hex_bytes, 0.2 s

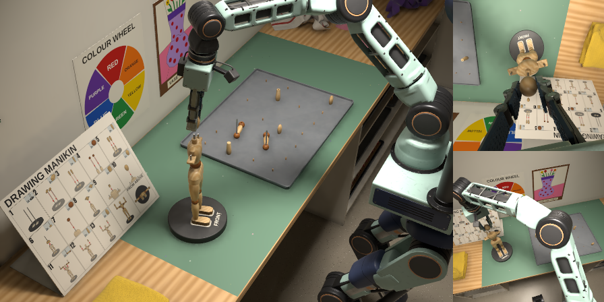R -77 961 1236, -13 99 3, -18 1 -98, 29. Base. Camera 1339, 0 65 76, 100 0 0

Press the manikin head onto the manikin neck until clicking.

80880483A800800800FFB800800800
